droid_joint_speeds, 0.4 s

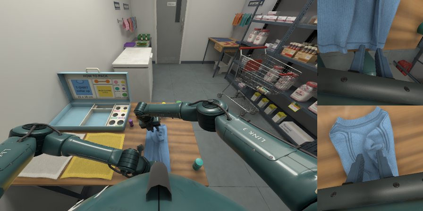R joints 75 -8 -107 55 -108 82 69, 500 21 58, 13 -29 -95, -2 -96 29, 26. L joints 61 34 -109 124 -136 50 101, 254 4 47, 0 -46 -89, 0 -89 46, 21. Torso joints 473. Base. Head 0 42. Camera 113 0 608, 74 0 -67, 0 -100 0

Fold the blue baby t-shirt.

[0.16, 0.34, 0.16, 0.48, 0.05, -0.08, 0.07, 0.74, 0.41, 0.00, -0.01, 0.23, 0.40, 0.29, -0.12, 0.78, 0.002, 0.000, 0.000, 0.000, 0.00, 0.00]
